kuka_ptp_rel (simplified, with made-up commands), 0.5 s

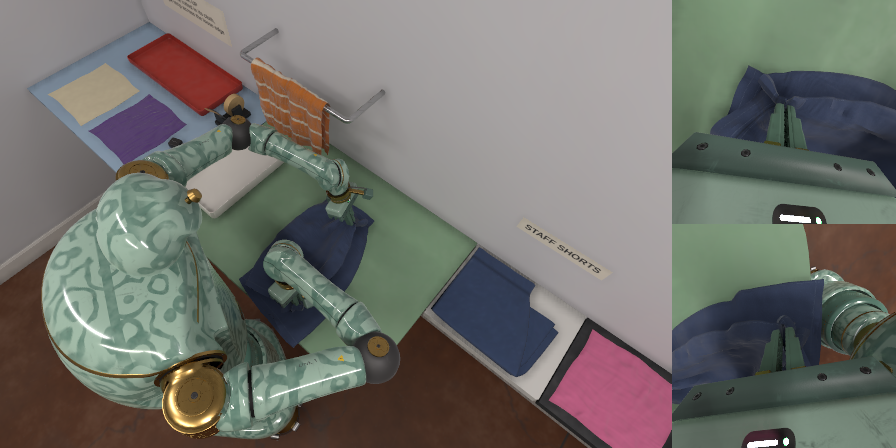R joints 91 15 -100 126 113 -108 31, 300 -36 115, 2 -8 -100, -90 -43 1, 7. L joints 77 36 -82 92 95 -83 27, 545 143 76, 18 -20 -96, -79 -61 -3, 3. Torso joints 319. Base. Camera 243 -416 1129, 21 46 -86, 91 -42 -1

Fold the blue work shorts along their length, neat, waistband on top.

R: PTP_REL {A1 -5.55, A2 6.17, A3 -0.85, A4 0.44, A5 -6.84, A6 1.28, A7 -8.33}
R: GRIP(4.8)
L: PTP_REL {A1 1.30, A2 -6.89, A3 -1.89, A4 -7.98, A5 3.08, A6 -3.89, A7 3.98}
L: GRIP(5.2)
